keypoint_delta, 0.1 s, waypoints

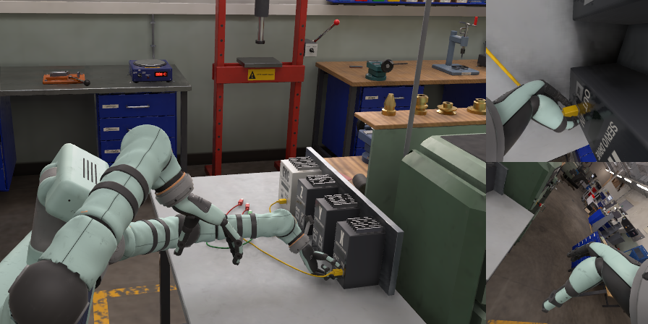R -41 499 862, 0 100 0, 99 0 -11, 81, tips 13 -10 103, 18 89 104, 3 90 105. L 300 867 1422, 87 4 -48, 4 -100 -1, 10, tips 12 -23 104, 13 -56 106, 6 -37 59. Base. Camera 914, 1 36 93, 100 -4 0

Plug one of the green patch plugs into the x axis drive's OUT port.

R499500500501500501501500501 L480500510500496500500504500t501502500i500498499m499500503 B500499500
